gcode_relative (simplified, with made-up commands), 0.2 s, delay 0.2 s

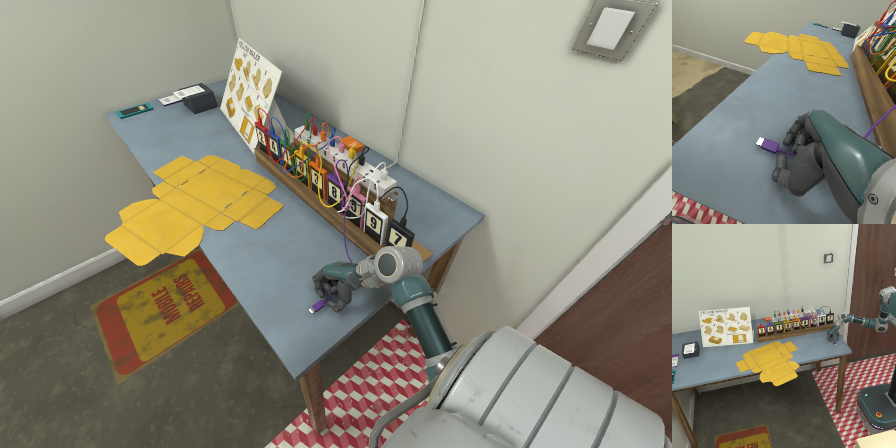R 403 -278 797, 1 44 -90, 100 0 1, 7, tips 18 31 107, 18 63 108, 6 43 75, -10 40 66, -22 40 59. Base. Head -41 46. Camera 111 -57 1444, 52 -45 -72, -66 -75 0

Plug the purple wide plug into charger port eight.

G91 G1 X0.0 Y0.0 Z0.0 A0.0 B0.0 C0.0 S0.0
M100 (thumb) -0.5 5.4 -0.7
M100 (index) 0.3 -4.4 -0.3
